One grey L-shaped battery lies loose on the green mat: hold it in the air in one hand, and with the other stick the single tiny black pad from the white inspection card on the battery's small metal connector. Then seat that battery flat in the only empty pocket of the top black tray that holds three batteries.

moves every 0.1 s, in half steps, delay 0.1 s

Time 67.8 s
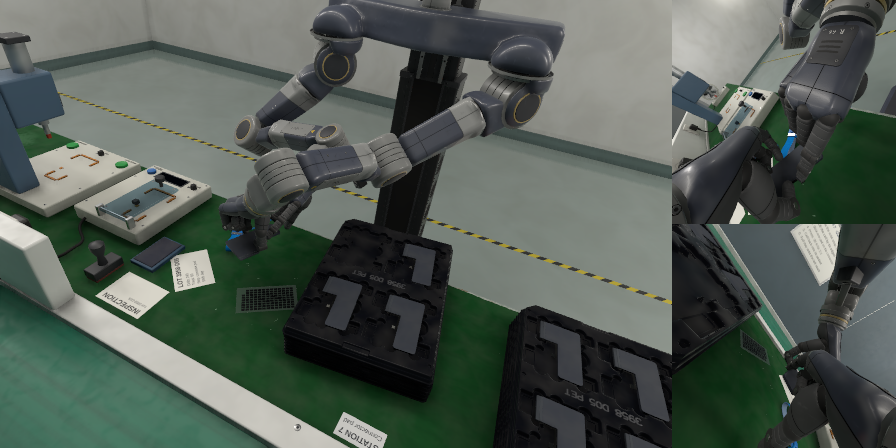C537 R483630412456585471476458413072t515488623i515605623m506544574r490540566l478539559e456618501 L470628399493600496563501422019t517477607i517431608m506455563r490457556l478459551e537594432

R500496500
R498498498
hold
R500500500
hold
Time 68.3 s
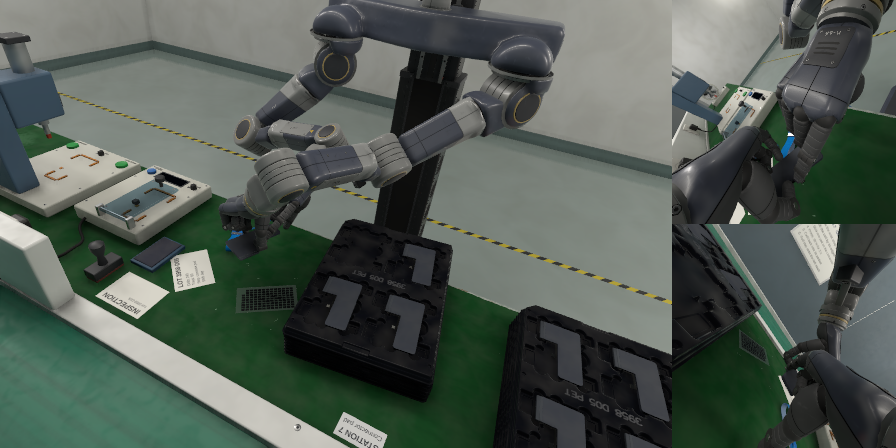C537 R483629412456585471476458413072t515488623i515605623m506544574r490540566l478539559e456618501 L470628399493600496563501422019t517477607i517431608m506455563r490457556l478459551e537594432

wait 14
R502500502
hold
R502502500
hold
hold
hold
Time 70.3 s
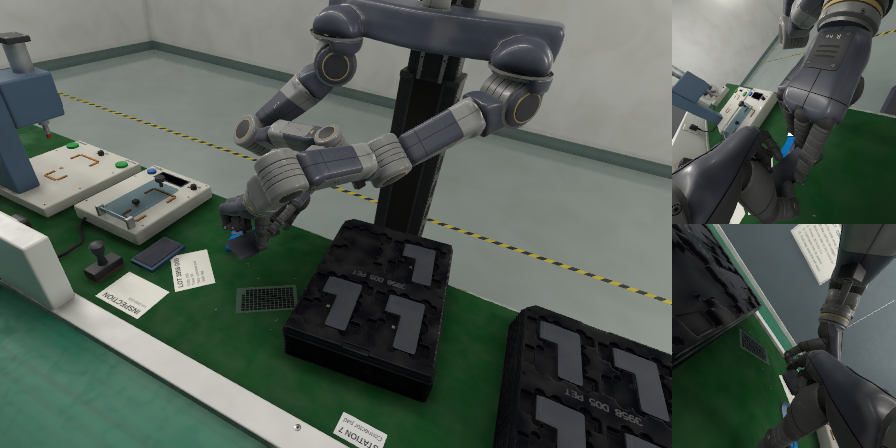C537 R483630411456585471476458413072t515488623i515605623m506544574r490540566l478539559e455618502 L470628399493600496563501422019t517477607i517431608m506455563r490457556l478459551e537594432

hold
hold
hold
hold
hold
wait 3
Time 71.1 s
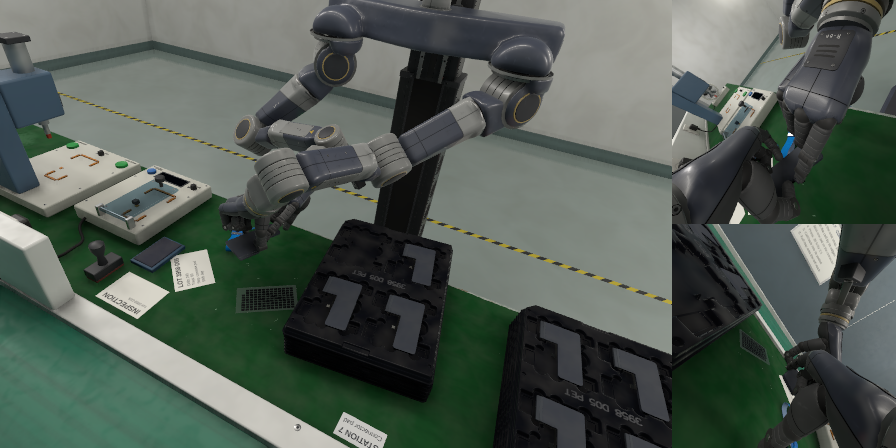C537 R483630411456585470476458413072t515488623i515605623m506544574r490540566l478539559e455618502 L470628399493600496563501422019t517477607i517431608m506455563r490457556l478459551e537594432

hold
hold
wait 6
R504498500
hold
hold
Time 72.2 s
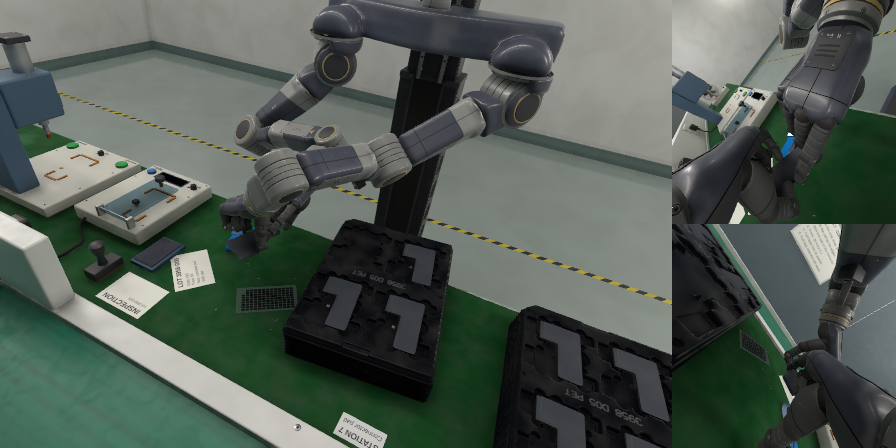C537 R483630411456585470476458413072t515488623i515605623m506544574r490540566l478539559e456618501 L470628399493600496563501422019t517477607i517431608m506455563r490457556l478459551e537594432

R502500502
hold
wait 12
R504498500
hold
R504500500
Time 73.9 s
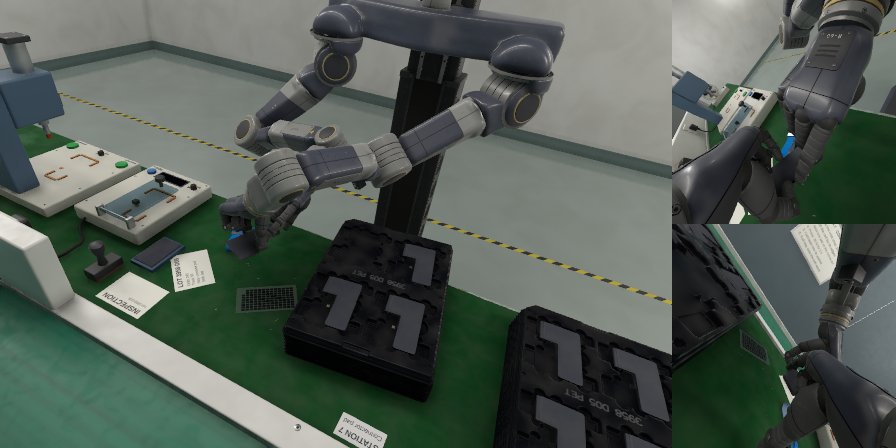C537 R483630411456585470476458413072t515488623i515606623m506544574r490540566l478539559e456618501 L470628399493600496563501422019t517477607i517431608m506455563r490457556l478459551e537594432

R504500500
hold
hold
hold
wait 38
R502496500
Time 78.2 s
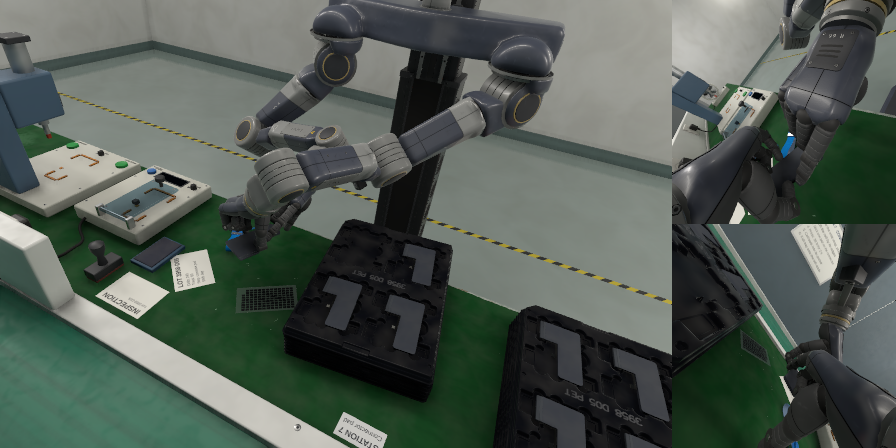C537 R483630411456585470476458413072t515488623i515606623m506544574r490540566l478539559e456618501 L470628399493600496563501422019t517477607i517431608m506455563r490457556l478459551e537594432

hold
R500496502
hold
R498498502
R498500502
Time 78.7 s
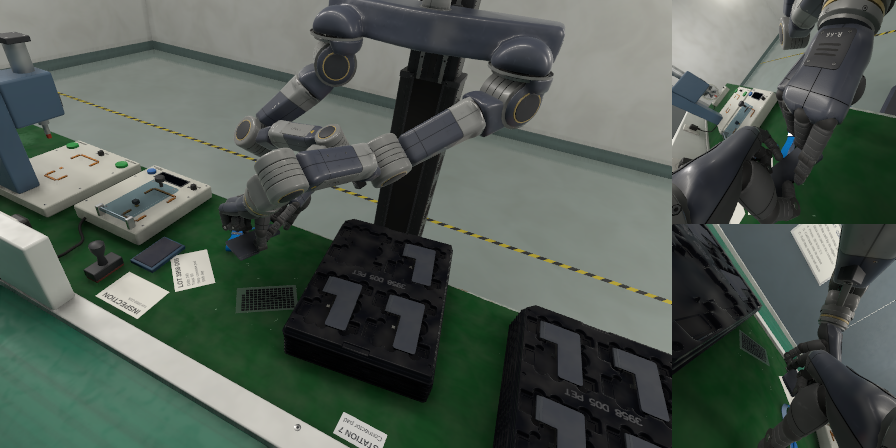C537 R483630411456585471476458413072t515488623i515606623m506544574r490540566l478539559e456618501 L470628399493600496563501422019t517477607i517431608m506455563r490457556l478459551e537594432

hold
R502498502
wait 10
R502500502
R502502502
R502502500
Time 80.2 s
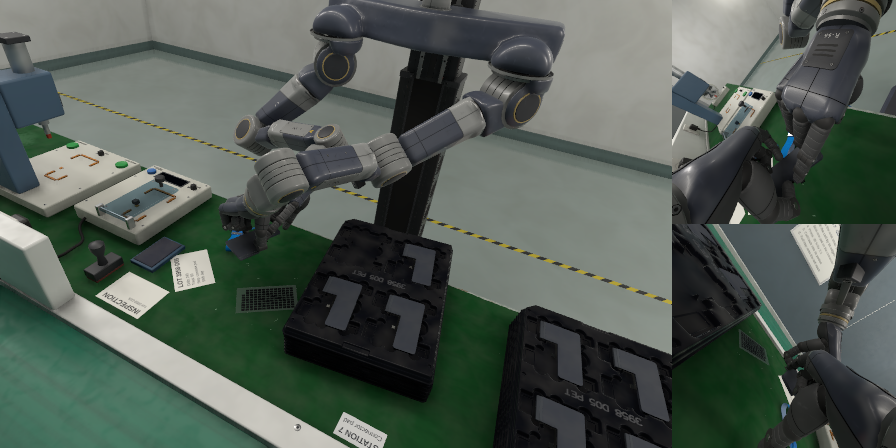C537 R482630412456585471476458413072t515488623i515606623m506544574r490540566l478539559e455618502 L470628399493600496563501422019t517477607i517431608m506455563r490457556l478459551e537594432

hold
hold
hold
hold
hold
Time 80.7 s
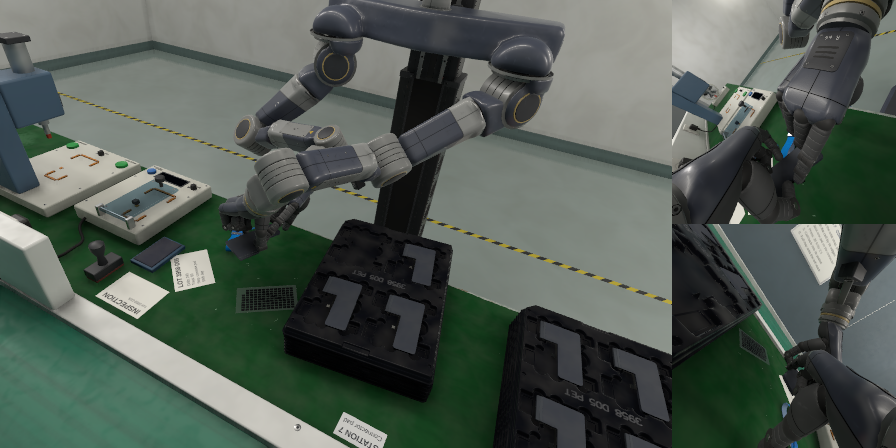C537 R482630411456585470476458413072t515488623i515606623m506544574r490540566l478539559e455618502 L470628399493600496563501422019t517477607i517431608m506455563r490457556l478459551e537594432

hold
hold
hold
hold
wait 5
R502500502
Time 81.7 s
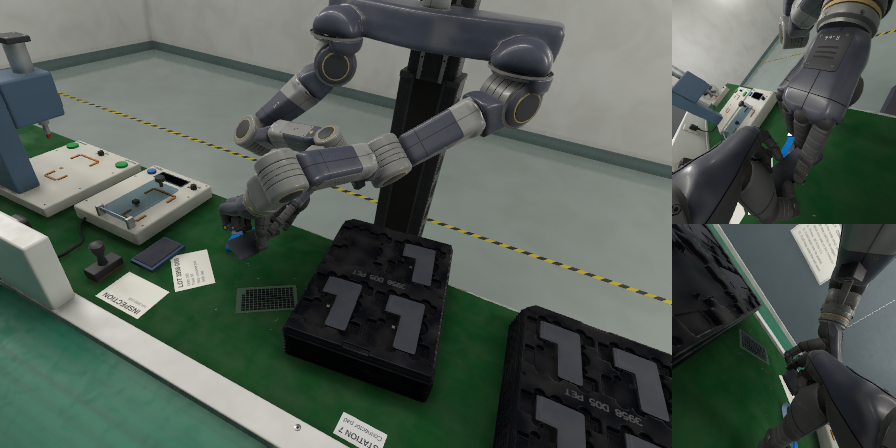C537 R482630411456585470476458413072t515488623i515606623m506544574r490540566l478539559e456618502 L470628399493600496563501422019t517477607i517431608m506455563r490457556l478459551e537594432

hold
R504500500
hold
hold
R504498500
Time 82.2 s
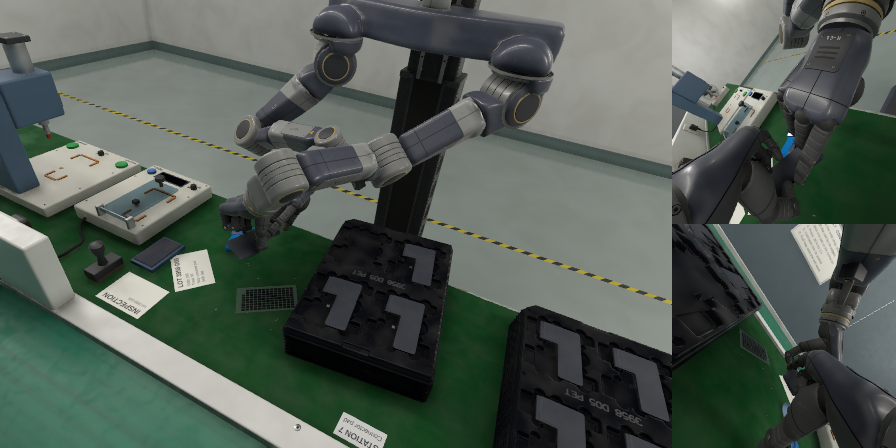C537 R483630411456585470476457413072t515488623i515606623m506544574r490540566l478539559e456618502 L470628399493600496563501422019t517477607i517431608m506455563r490457556l478459551e537594432

hold
hold
hold
hold
hold
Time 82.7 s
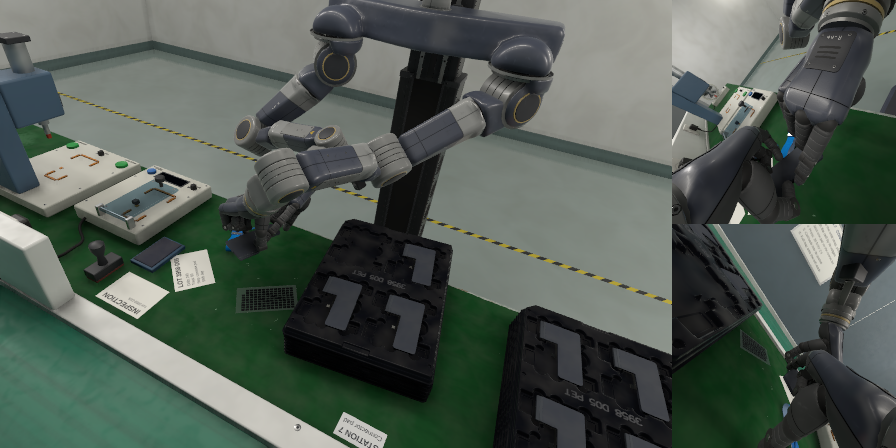C537 R483630411456585470476458413072t515488623i515606623m506544574r490540566l478539559e456618501 L470628399493600496563501422019t517477607i517431608m506455563r490457556l478459551e537594432

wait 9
R504500502
hold
R504500500
R504498500
R504498500
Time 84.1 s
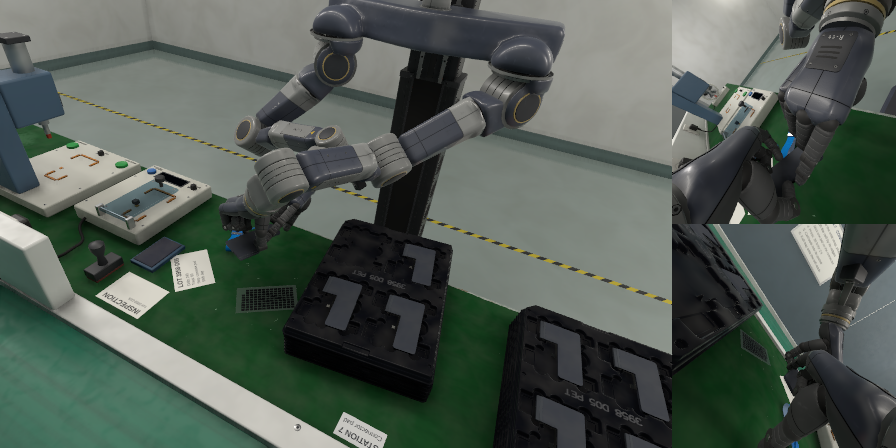C537 R483630411456585470476457413072t515488623i515606623m506544574r490540566l478539559e456618501 L470628399493600496563501422019t517477607i517431608m506455563r490457556l478459551e537594432

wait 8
Ri500498500
Ri500497501
Ri500496501
Ri501495502
Ri501494502
R504500502i501494502
Ri500493502
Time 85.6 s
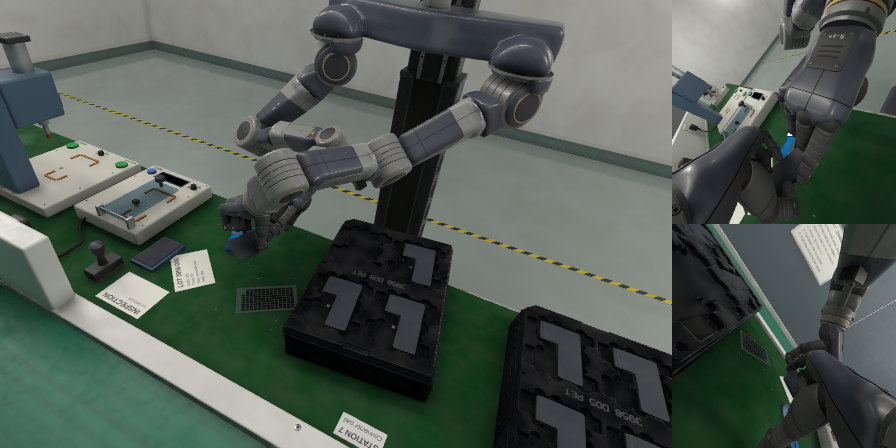C537 R483630411456585470476457413070t515488623i516602625m506544574r490540566l478539559e456619501 L470628399493600496563501422019t517477607i517431608m506455563r490457556l478459551e537594432

hold
R502498500i500496501
hold
R500498502
R500498502i500498500
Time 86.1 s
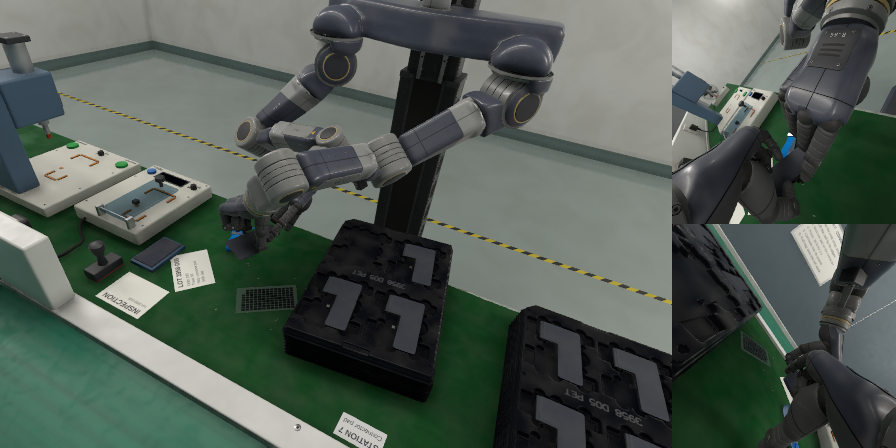C537 R484630411456585470477457413068t515488623i516598626m506544574r490540566l478539559e456619501 L470628399493600496563501422019t517477607i517431608m506455563r490457556l478459551e537594432

hold
R502498500
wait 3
Ri499498501
Ri499497501
hold
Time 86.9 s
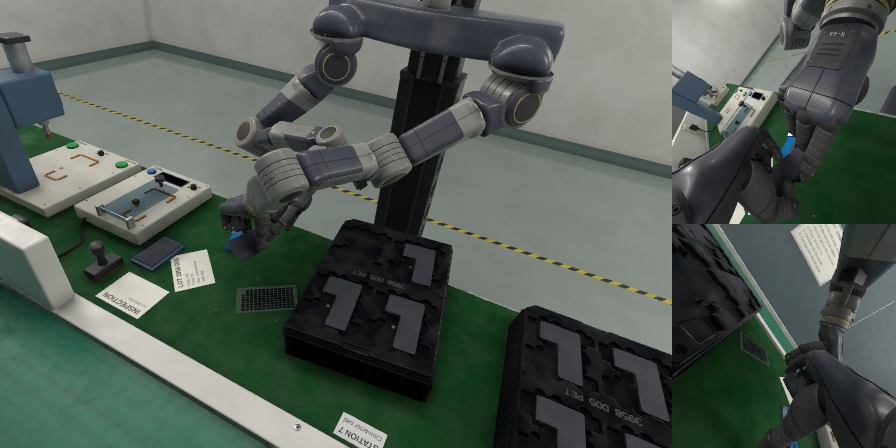C537 R483630411456585470477457413068t515488623i516597626m506544574r490540566l478539559e456619500 L470628399493600496563501422019t517477607i517431608m506455563r490457556l478459551e537594432

Ri499498500
Ri499499500
hold
Ri499500500
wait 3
Ri500500499
Ri500501499
hold
R506498501
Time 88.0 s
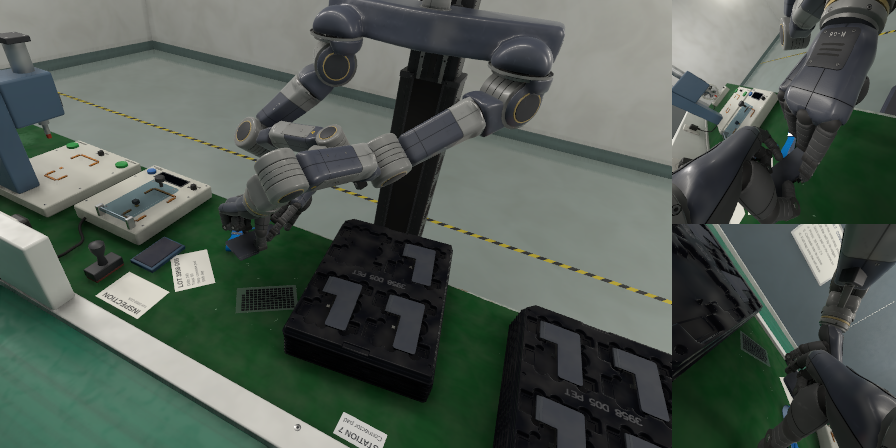C537 R483630411456585470477458413068t515488623i515598625m506544574r490540566l478539559e456619500 L470628399493600496563501422019t517477607i517431608m506455563r490457556l478459551e537594432

R508498503i499499501
R512498503i500500501
R514496503i500505499
R514492503i500506498
R513488505
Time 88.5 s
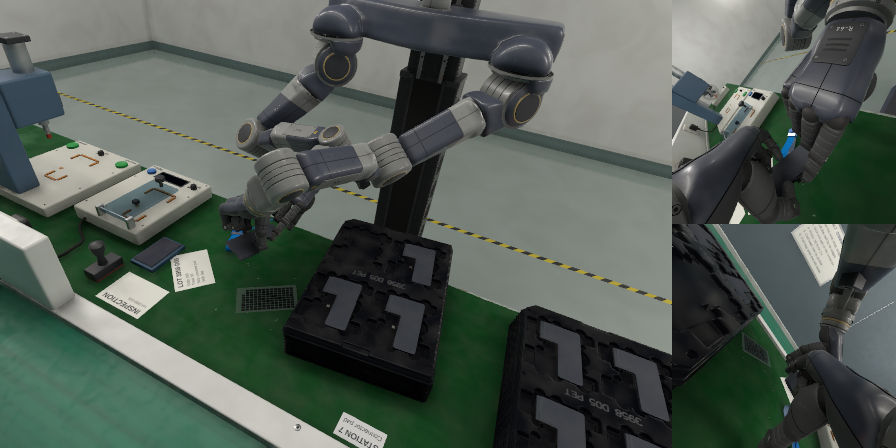C537 R486629411456585470477458413070t515488623i515602625m506544574r490540566l478539559e458620499 L470628399493600496563501422019t517477607i517431608m506455563r490457556l478459551e537594432

R513486505i500503499
R510486503
hold
R502496502
R502498502
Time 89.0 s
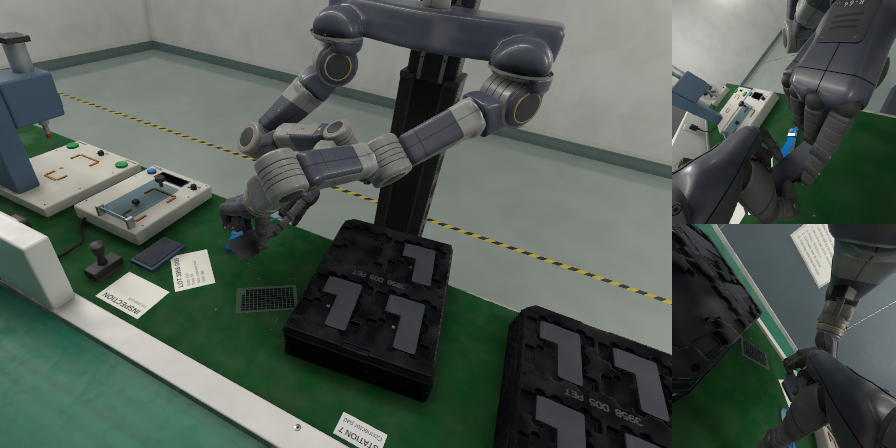C537 R487626412456585471476458413072t515488623i515606623m506544574r490540566l478539559e459621497 L470628399493600496563501422019t517477607i517431608m506455563r490457556l478459551e537594432

hold
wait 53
R496500498
R490502497
R484506498
R482508498
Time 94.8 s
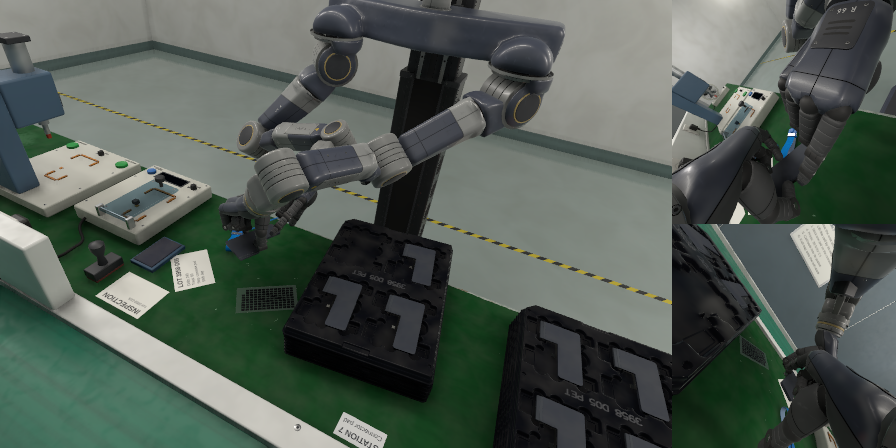C537 R485627411456585471476458413072t515488623i515606623m506544574r490540566l478539559e458620499 L470628399493600496563501422019t517477607i517431608m506455563r490457556l478459551e537594432

R484508498
R488506497
R496506498
R500504500
hold
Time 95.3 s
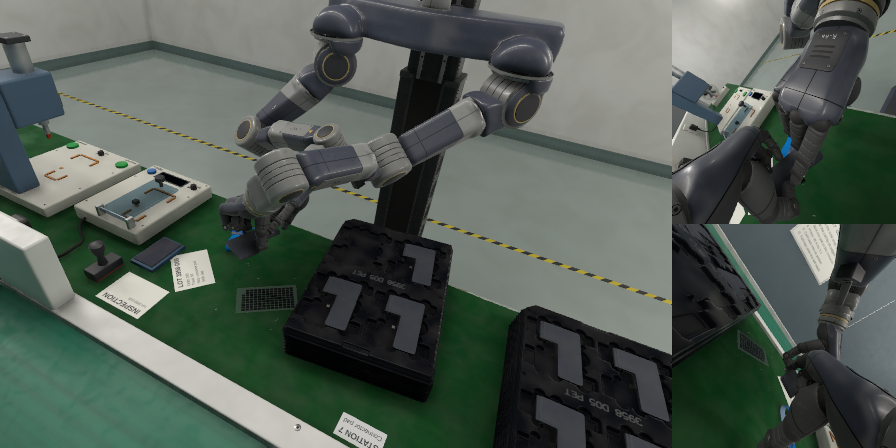C537 R482629411456585471476458413072t515488623i515606623m506544574r490540566l478539559e456618501 L470628399493600496563501422019t517477607i517431608m506455563r490457556l478459551e537594432

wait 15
R502502502
hold
R502502500
hold
hold
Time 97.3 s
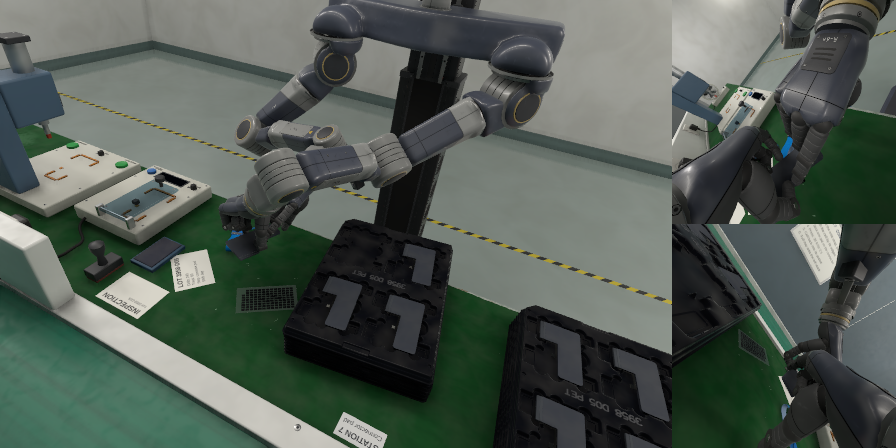C537 R482630411456585471476458413072t515488623i515606623m506544574r490540566l478539559e456618502 L470628399493600496563501422019t517477607i517431608m506455563r490457556l478459551e537594432

hold
hold
hold
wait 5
R504500502
hold
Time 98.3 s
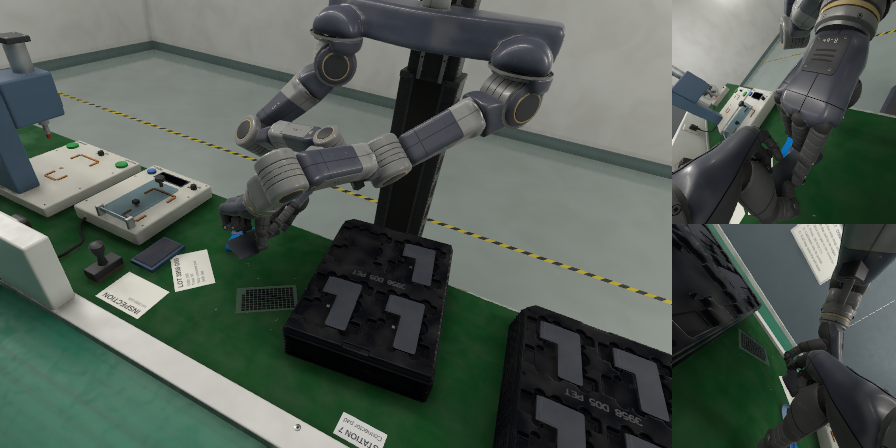C537 R482630411456585470476458413072t515488623i515606623m506544574r490540566l478539559e456618502 L470628399493600496563501422019t517477607i517431608m506455563r490457556l478459551e537594432

R504498502
R504498502
hold
hold
hold
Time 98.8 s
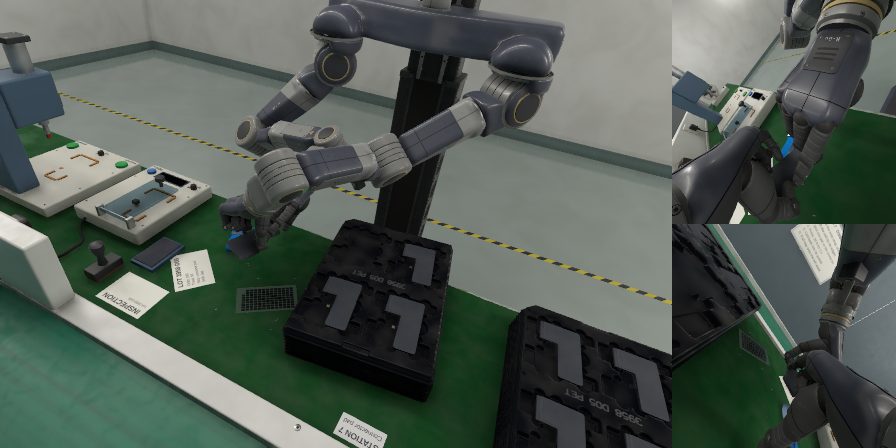C537 R482630411456585471476458413072t515488623i515606623m506544574r490540566l478539559e456619502 L470628399493600496563501422019t517477607i517431608m506455563r490457556l478459551e537594432

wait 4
R504498502
hold
R504500502
R504500502
hold
R504498502
hold
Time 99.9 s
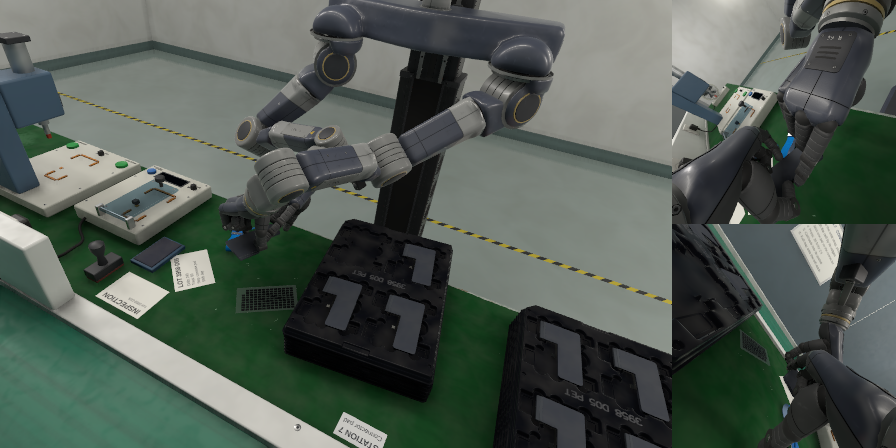C537 R483630411456585470476458413072t515488623i515606623m506544574r490540566l478539559e456619501 L470628399493600496563501422019t517477607i517431608m506455563r490457556l478459551e537594432

hold
hold
hold
hold
R502498500
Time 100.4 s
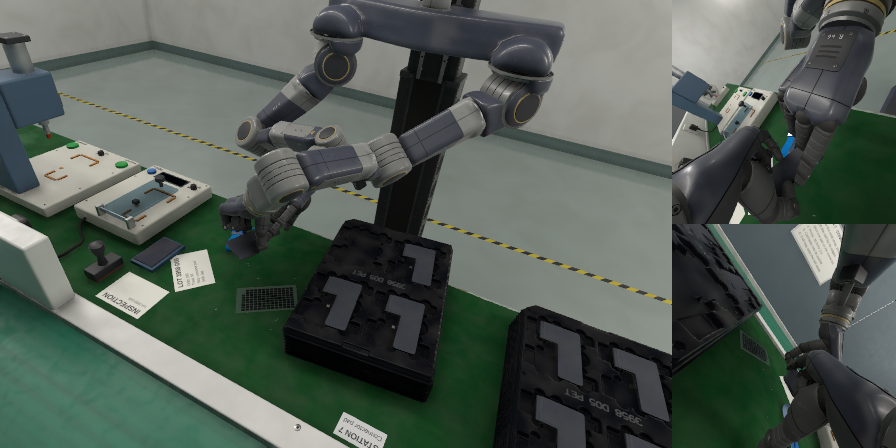C537 R483630411456585470476458413072t515488623i515606623m506544574r490540566l478539559e457619501 L470628399493600496563501422019t517477607i517431608m506455563r490457556l478459551e537594432

hold
R502496500
hold
R500496502
hold
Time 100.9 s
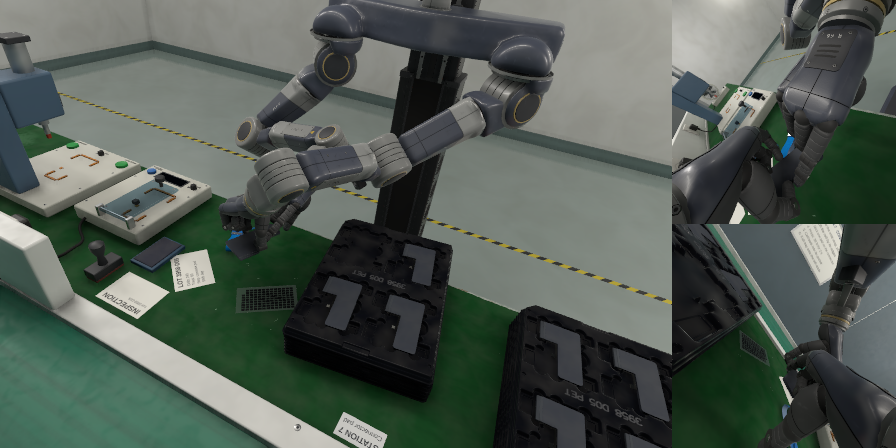C537 R483630411456585471476458413072t515488623i515606623m506544574r490540566l478539559e457619501 L470628399493600496563501422019t517477607i517431608m506455563r490457556l478459551e537594432

hold
R502498500
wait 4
R502500502
R502502502
R502502502
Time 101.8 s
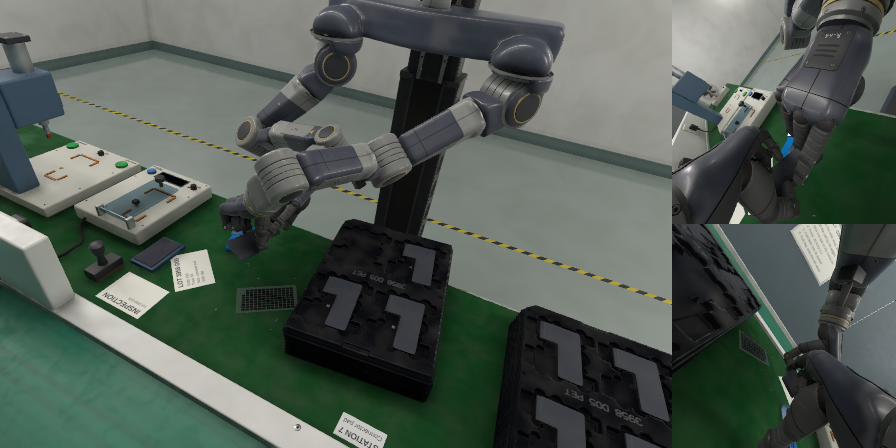C537 R483630411456585471476458413072t515488623i515606623m506544574r490540566l478539559e456619501 L470628399493600496563501422019t517477607i517431608m506455563r490457556l478459551e537594432

R502502500
hold
R502500502
R502500502
hold
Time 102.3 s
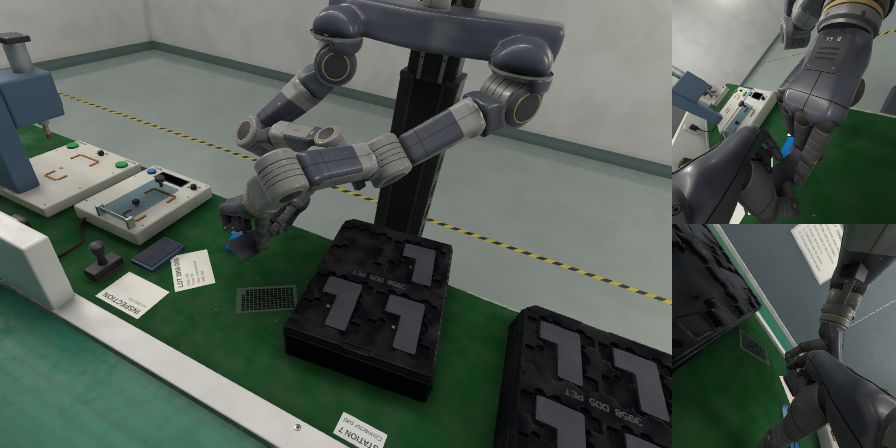C537 R483630411456585470476457413072t515488623i515606623m506544574r490540566l478539559e456619502 L470628399493600496563501422019t517477607i517431608m506455563r490457556l478459551e537594432

hold
hold
hold
Ri501499501
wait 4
R504500500
hold
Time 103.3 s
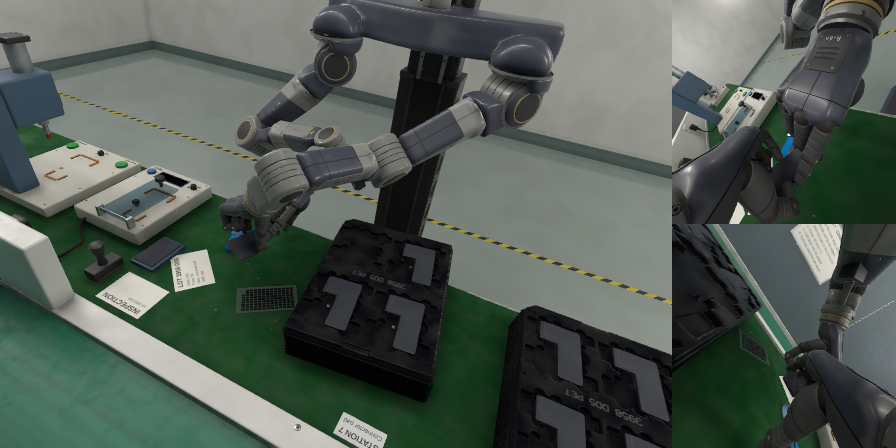C537 R483630411456585470476457413071t515488623i515605624m506544574r490540566l478539559e456619502 L470628399493600496563501422019t517477607i517431608m506455563r490457556l478459551e537594432

Ri500501500
hold
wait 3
R502496502
hold
R502494500
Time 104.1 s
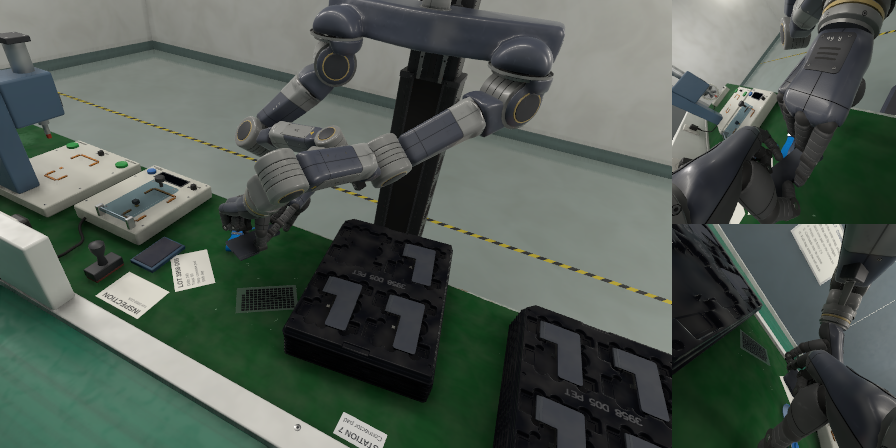C537 R483630411456585470476458413072t515488623i515606624m506544574r490540566l478539559e457619501 L470628399493600496563501422019t517477607i517431608m506455563r490457556l478459551e537594432

R502494500
R502494502
R502494502
hold
hold
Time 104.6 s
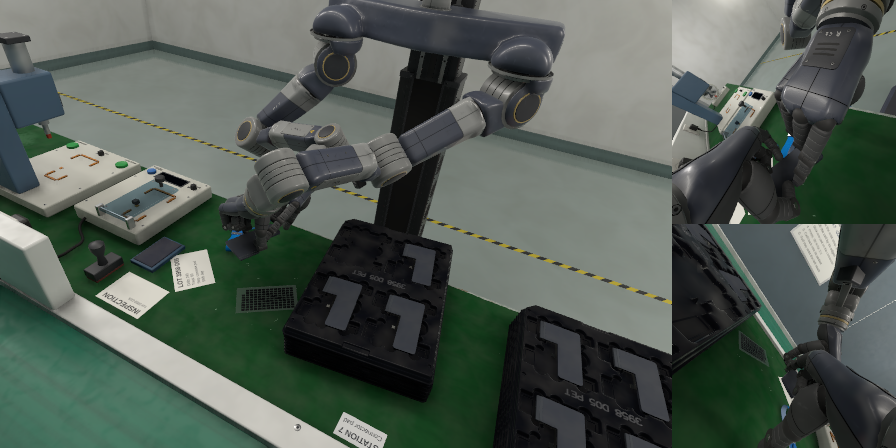C537 R483629411456585470476458413072t515488623i515606624m506544574r490540566l478539559e457619501 L470628399493600496563501422019t517477607i517431608m506455563r490457556l478459551e537594432

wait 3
R502502500
R500504500
hold
R502500500
R502500500
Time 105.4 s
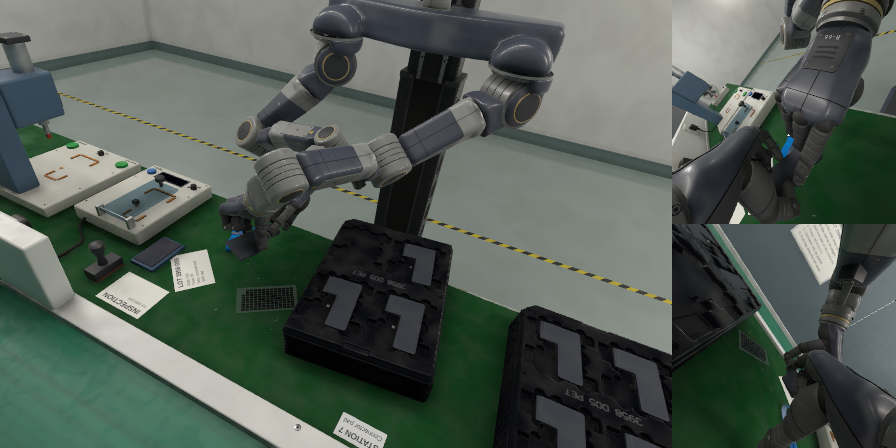C537 R482630411456585471476458413072t515488623i515606624m506544574r490540566l478539559e457619501 L470628399493600496563501422019t517477607i517431608m506455563r490457556l478459551e537594432

R502500502
R502500502
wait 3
R504498500
hold
hold
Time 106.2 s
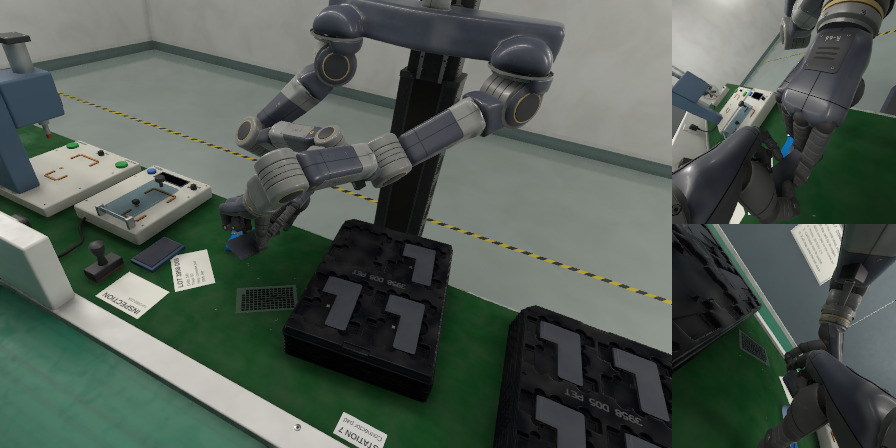C537 R483630410456585471476458413072t515488623i515606624m506544574r490540566l478539559e457619501 L470628399493600496563501422019t517477607i517431608m506455563r490457556l478459551e537594432

R502500500
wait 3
R504490504
R507482507
R512476519
R515472531e496496498
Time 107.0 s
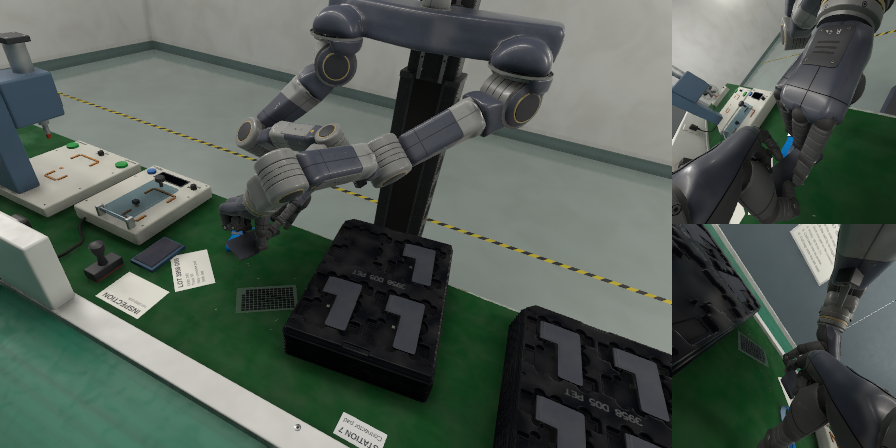C537 R483628411456585470476458413072t515488623i515606624m506544574r490540566l478539559e457619501 L470628399493600496563501422019t517477607i517431608m506455563r490457556l478459551e537594432

R516464543502500498500e496496500
R509456551505500493500e499500506
R481450554511502487500e498500520
R455446553516502478500e497496530
R442446548518502474500
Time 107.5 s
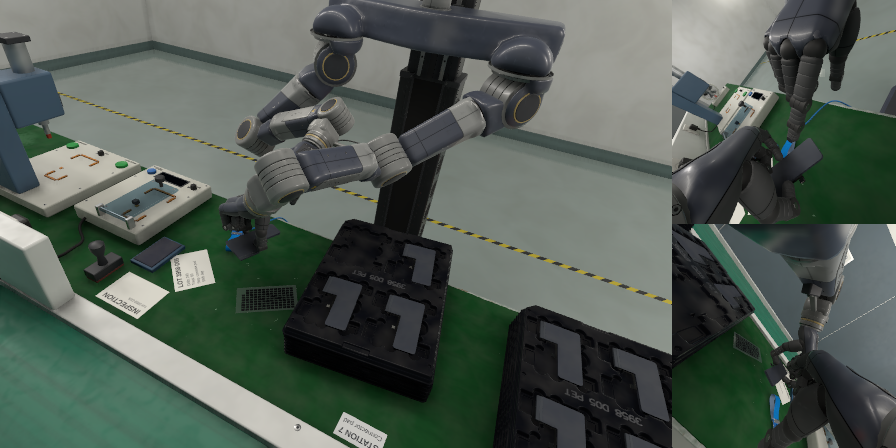C537 R482617424463590476473465411072t515488623i515606624m506544574r490540566l478539559e456618505 L470628399493600496563501422019t517477607i517431608m506455563r490457556l478459551e537594432

R442450542518502476500
R437452536516504476500
R425450530514506477500e458452518
R416448522512506479500e442422542
R411450517510506483500e443408558
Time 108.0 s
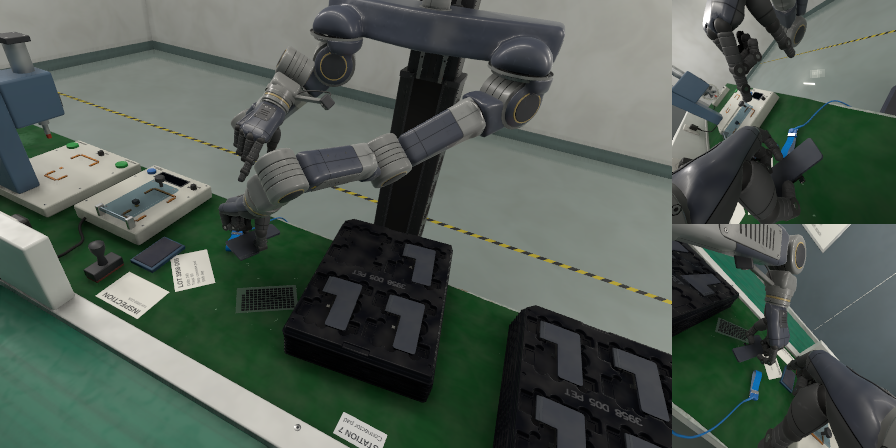C537 R464603434484598491464486408072t515488623i515606624m506544574r490540566l478539559e447608511 L470628399493600496563501422019t517477607i517431608m506455563r490457556l478459551e537594432

R417456512509506485500e461422550
R427464509507506485500e479450528
R440470506505506489500e487470509
R450474505503504492500e490480503
R462480504503504494500
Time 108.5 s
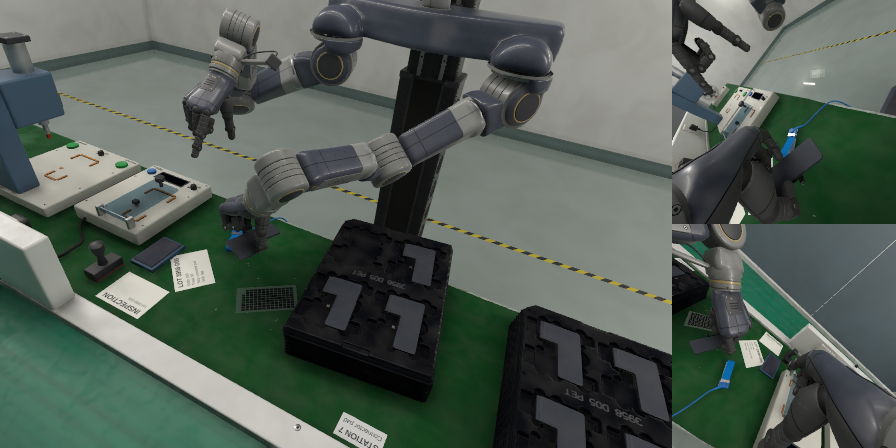C537 R443593437497600499458497409072t515488623i515606624m506544574r490540566l478539559e441594518 L470628399493600496563501422019t517477607i517431608m506455563r490457556l478459551e537594432

R474486505502504496500
R486492503
R496496502500500500500
hold
hold
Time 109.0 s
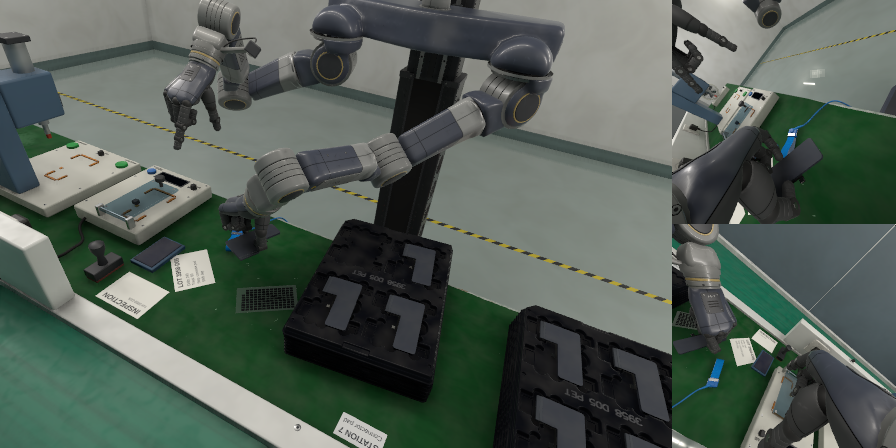C537 R438591438500600500456500410072t515488623i515606624m506544574r490540566l478539559e440592518 L470628399493600496563501422019t517477607i517431608m506455563r490457556l478459551e537594432

L504486500500496500500
L506474497500492500500
L508458495500486500500
L510448495500478500500
L516446494498468500500
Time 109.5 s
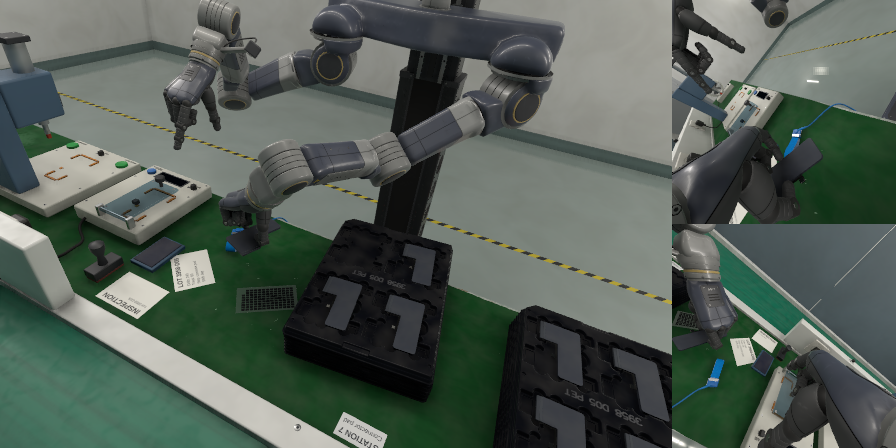C537 R438591438500600500456500410072t515488623i515606624m506544574r490540566l478539559e440592518 L471621398494600496569501428019t517477607i517431608m506455563r490457556l478459551e536593434

L523454494498458500500
L530472497500450500500
L534488501500444500500
L536498502500442500500e511538551
L536500502500442500500e513534551
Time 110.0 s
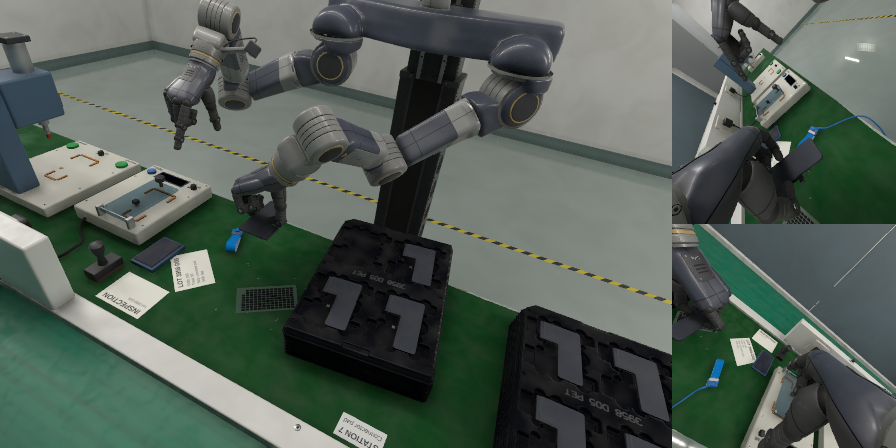C537 R438591438500600500456500410072t515488623i515606624m506544574r490540566l478539559e440592518 L478613397496600493594501465019t517477607i517431608m506455563r490457556l478459551e538602445

L534500503500442500500e517532547
L534500501500442500500e518530542
L536500500500442500500e518528540
L536500500500442498500e518524538
L536502502500442498500
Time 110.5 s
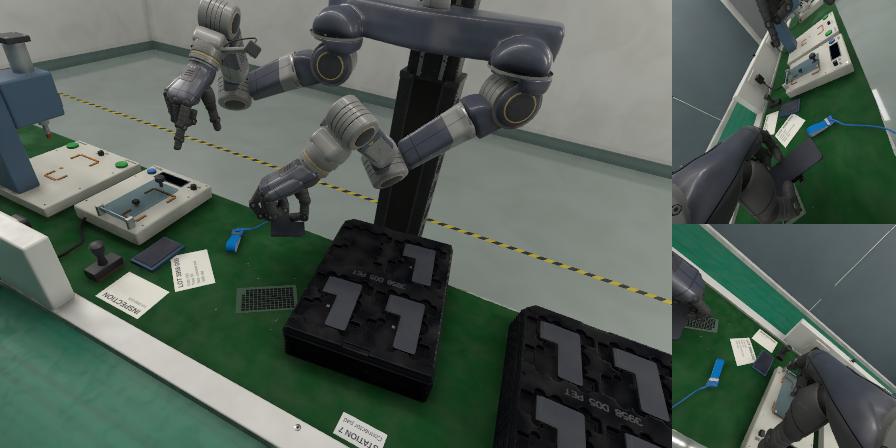C537 R438591438500600500456500410072t515488623i515606624m506544574r490540566l478539559e440592518 L487614397500600492598502520019t517477607i517431608m506455563r490457556l478459551e542610457

L534500503500442500500
L534500503500442500500
L534500501500442500500
L536500500500442500500
L536500500500442498500e507502525
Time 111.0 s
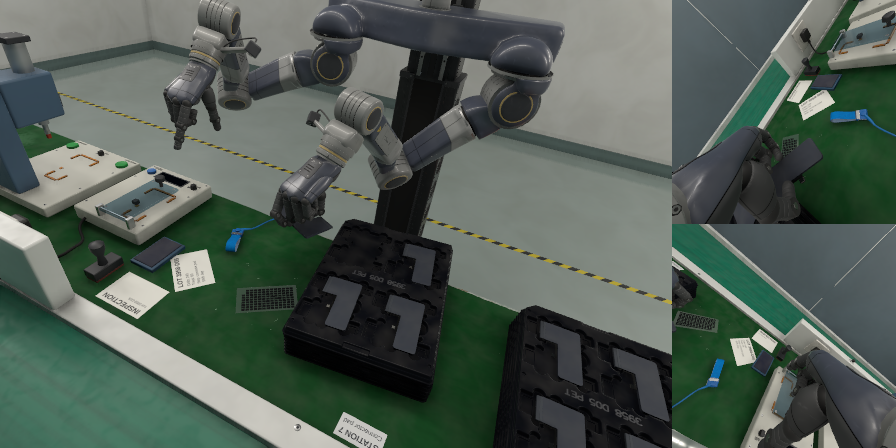C537 R438591438500600500456500410072t515488623i515606624m506544574r490540566l478539559e440592518 L497614397504600493572502569019t517477607i517431608m506455563r490457556l478459551e547615465

L536500500500442498500
L534500503500442500500
L534502501500442500500
L536502500500440500500
L536500500500440500500
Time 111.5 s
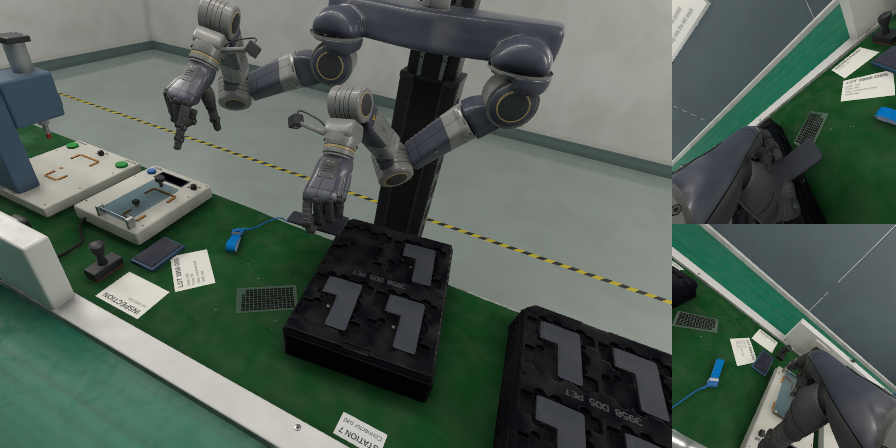C537 R438591438500600500456500410072t515488623i515606624m506544574r490540566l478539559e440592518 L506615397507600497525502597019t517477607i517431608m506455563r490457556l478459551e548614469

L534500501500442500500
L536500500500442500500e483476514
L536500500500442500500e475460531
L536500502500442500500e470448537
L536500500500442500500e469442533
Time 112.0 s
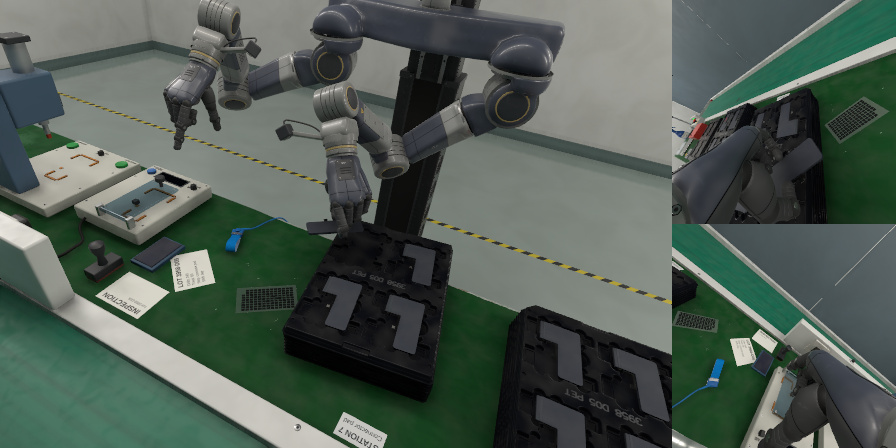C537 R438591438500600500456500410072t515488623i515606624m506544574r490540566l478539559e440592518 L516615397508600501469502595019t517477607i517431608m506455563r490457556l478459551e543607474

L536500500500442500500e468438525
L536500500500442500500e468434517
L536502500502442498500e469432509
L536502500500444498500e470430501
L534502501500448500500e473436495
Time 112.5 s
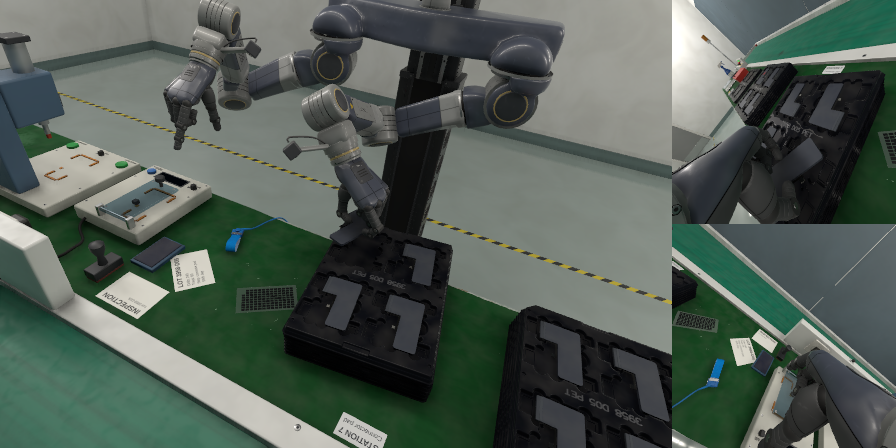C537 R438591438500600500456500410072t515488623i515606624m506544574r490540566l478539559e440592518 L525616398506600505424501565019t517477607i517431608m506455563r490457556l478459551e535589479

L530504501500454500500e479448492
L524516500500464500500e485462489
L518528500500474500500e491476491
L512530501500484500500e495490492
L506524501
